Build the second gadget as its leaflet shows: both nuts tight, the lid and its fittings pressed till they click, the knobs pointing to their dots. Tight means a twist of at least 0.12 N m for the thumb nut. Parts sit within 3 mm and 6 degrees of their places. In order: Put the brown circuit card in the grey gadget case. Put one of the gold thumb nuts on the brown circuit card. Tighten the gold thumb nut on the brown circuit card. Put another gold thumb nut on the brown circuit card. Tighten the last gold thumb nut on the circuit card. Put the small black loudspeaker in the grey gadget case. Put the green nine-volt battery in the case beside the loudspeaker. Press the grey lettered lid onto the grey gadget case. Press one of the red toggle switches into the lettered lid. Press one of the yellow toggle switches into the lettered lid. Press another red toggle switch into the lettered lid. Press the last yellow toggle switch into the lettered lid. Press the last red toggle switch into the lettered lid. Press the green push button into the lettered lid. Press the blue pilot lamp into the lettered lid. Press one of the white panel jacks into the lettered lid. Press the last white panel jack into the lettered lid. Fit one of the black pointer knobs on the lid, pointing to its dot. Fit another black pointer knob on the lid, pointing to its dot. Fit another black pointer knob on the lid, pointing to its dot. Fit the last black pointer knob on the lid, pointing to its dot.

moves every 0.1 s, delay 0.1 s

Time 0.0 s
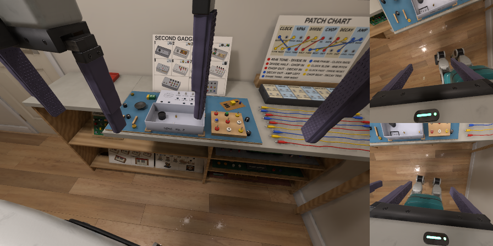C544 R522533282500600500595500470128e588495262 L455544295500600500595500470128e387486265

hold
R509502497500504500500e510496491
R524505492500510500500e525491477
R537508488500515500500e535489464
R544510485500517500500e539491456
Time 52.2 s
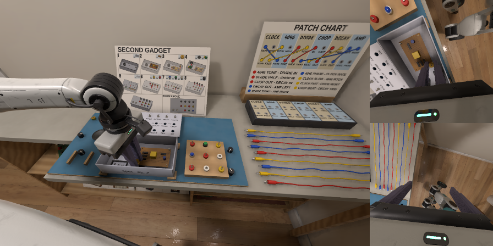C544 R609553253500600500503500400128e630519190 L460605309500600500459500409016e386534296

L500500501500551500500e501496500
L500500500500551500500
L500500500500551500500
L500500500500552500500
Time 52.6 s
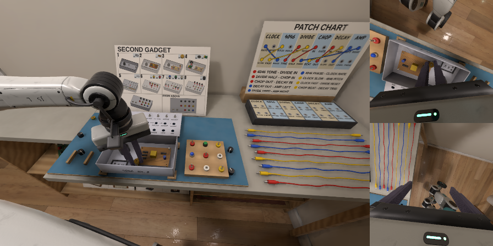C544 R609552253500600500503500400128e630519190 L460605309500600500404500473016e386534296

L500500500500552500500
L500500500500551500500
L500500500500551500500e500497500
L500500500500551500500
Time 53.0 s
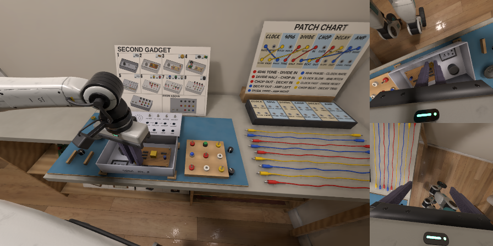C544 R609553253500600500503500400128e630519190 L460605309500600500408500540016e386534296

L500500500500551500500
L500500500500551500500
L500500500500551500500
L500500500500552500500e500498500
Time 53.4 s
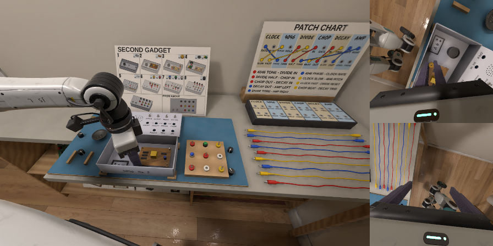C544 R609553253500600500503500400128e630519190 L460605309500600500472500596016e386534296

L500500500500552500500
L500500500500551500500
L500500499500551500500
L500500499500551500500
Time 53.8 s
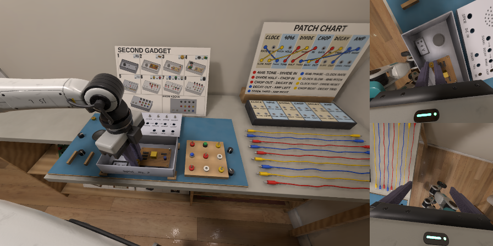C544 R609553253500600500503500400128e630520190 L460606309500600500548500587016e386535296

L500500500500551500500e501498500
L500500500500551500500
L500500500500551500500
L500500500500551500500
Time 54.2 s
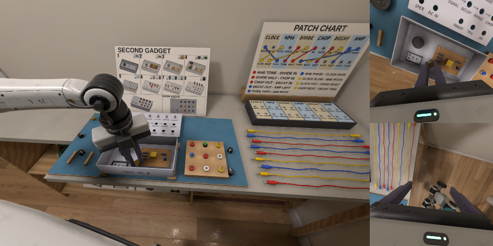C544 R609553253500600500503500400128e630520190 L460606309500600500596500528016e386535296

L500500500500551500500
Re500501500 L499500500500552500500e500497500
L499500500500552500500
L500499500500551500500
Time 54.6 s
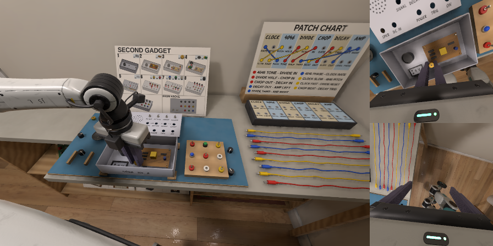C544 R609553253500600500503500400128e630519190 L460606309500600500592500461016e386534296

L500499500500551500500
L500500500500551500500
L500500500500539500500
L500499500500519500500
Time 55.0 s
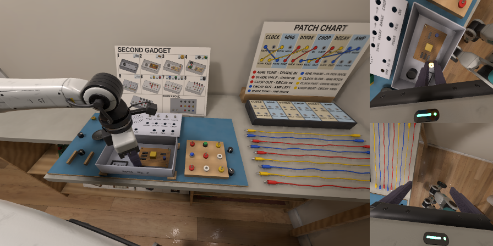C544 R609553253500600500503500400128e630519190 L460606309500600500535500406016e386535295

hold
hold
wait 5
L500499500501500500515
L500499500501500500506
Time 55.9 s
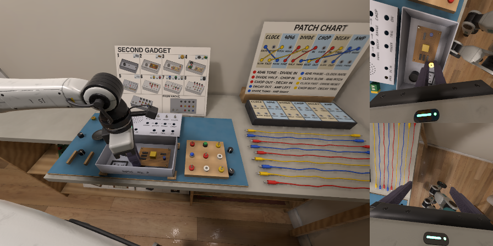C544 R609553253500600500503500400128e630519190 L460606309500600500531500405016e386535295

hold
hold
hold
hold
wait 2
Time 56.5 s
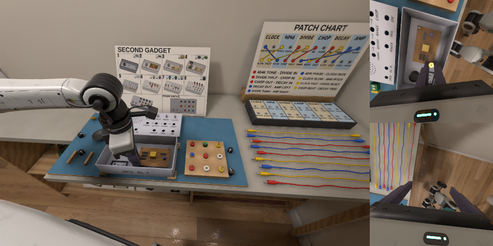C544 R609553253500600500503500400128e630519190 L460605309500600500531500405022e386535295

hold
hold
Re500501500 L500500500500489500500e501496501
L500500500499468500500
L500500499499453500500
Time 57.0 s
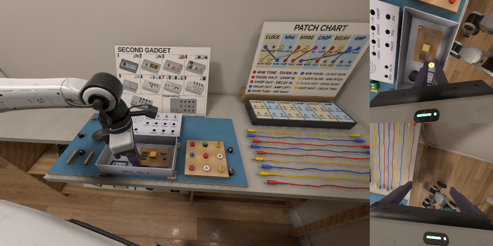C544 R609553253500600500503500400128e630519190 L460605309500600501538500407022e386534295

L500500499500449500500
L500500500500449500500
L500500500500449500500e500498500
L500500500500449500500
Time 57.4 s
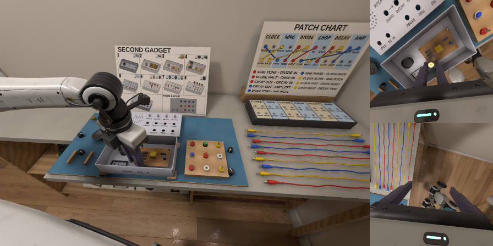C544 R609553253500600500503500400128e630519190 L460605309500600500590500457022e386534296

L500500500500449500500
L500500500499449500500
L500500500499449500500e500497500
L500500500500450500500
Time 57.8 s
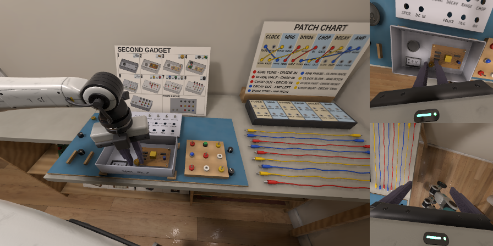C544 R609553253500600500503500400128e630519190 L460605309500600500591500542022e386534296

L500500500501450500500
L500500499500449500500
L500500500500449500500
L500500500500449500500
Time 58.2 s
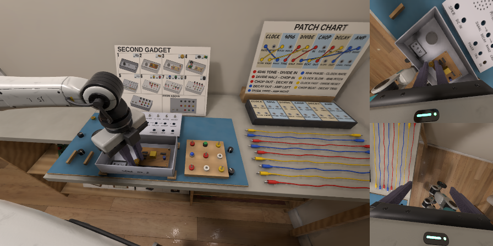C544 R609553253500600500503500400128e630519190 L460605309500600500535500594022e386534296

L500500500500449500500e498497499
L500500500500449500500
L500500500500449500500
L500500500500449500500
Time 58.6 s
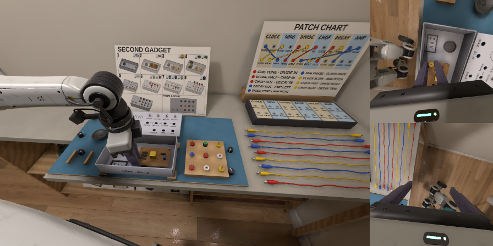C544 R609553253500600500503500400128e630519190 L460605309500600500459500591022e386534296

L500500500501449500500
L500500500501449500500
L500500500500449500500e500498500
L500500500500449500500
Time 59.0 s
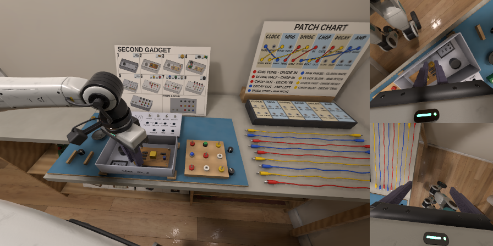C544 R609553253500600500503500400128e630519190 L460605309500600500407500536022e386534296

L500500500500449500500
L500500500500461500500
L500500500500481500500
hold
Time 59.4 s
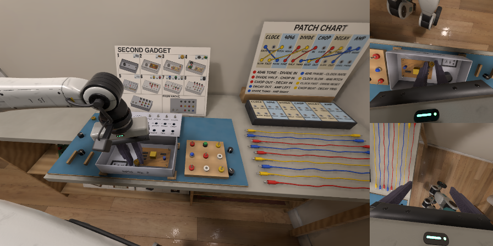C544 R609553253500600500503500400128e630520190 L460605309500600500403500476022e386534296

hold
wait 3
L500501500
hold
hold
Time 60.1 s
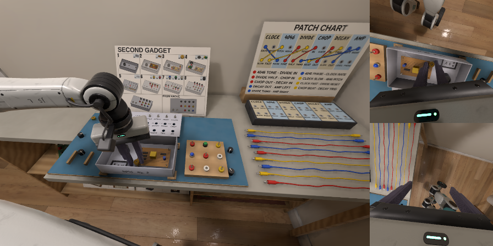C544 R609553253500600500503500400128e630520190 L460605309500600500404500472022e386535296

hold
L500500501500500500478
hold
L500500500
hold
